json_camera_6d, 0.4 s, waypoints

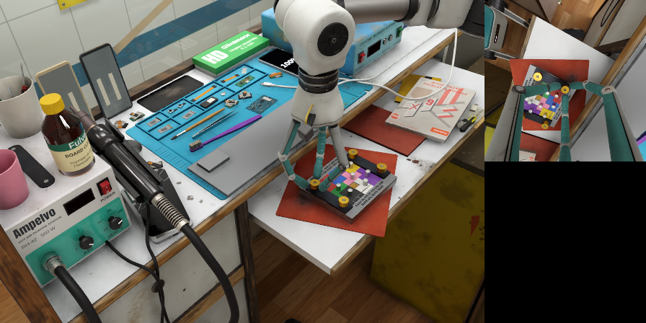R 131 34 839, 8 75 65, -65 -46 60, 23, tips 0 -18 199, 15 9 199, -15 9 199. Base. Camera 1339, -8 -75 -65
{"arm": {"position": [0.131, 0.034, 0.839], "rotation": [-0.754, 0.473, -0.456, -0.652, -0.457, 0.605], "gripper": 0.023, "thumb": [0.000, -0.018, 0.199], "index": [0.015, 0.009, 0.199], "middle": [-0.015, 0.009, 0.199]}, "base": [0.000, 0.000, 0.000]}

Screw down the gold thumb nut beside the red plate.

{"arm": {"position": [0.132, 0.037, 0.841], "rotation": [0.105, 0.648, -0.754, -0.991, 0.130, -0.027], "gripper": 0.023, "thumb": [0.000, -0.017, 0.199], "index": [0.016, 0.009, 0.199], "middle": [-0.015, 0.009, 0.199]}, "base": [0.000, 0.000, 0.000]}
